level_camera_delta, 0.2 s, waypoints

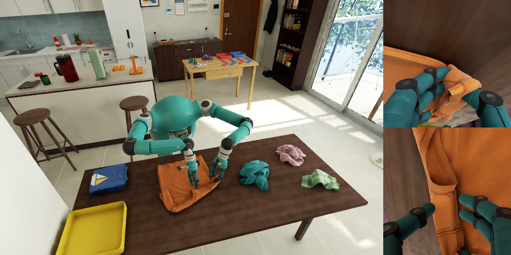R -20 897 714, 14 89 -44, -30 46 84, 33, tips 0 -25 145, 12 24 146, -12 25 146. L 92 925 772, -34 89 -32, 60 -6 -80, 0, tips 0 8 147, 12 -5 148, -12 -5 148. Base. Camera 959, -3 58 82, 100 5 0

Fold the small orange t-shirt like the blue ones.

R504514500490499496499t500499500i500501500m500500501 L500500500t500486494i500511495m500511495 B500500500
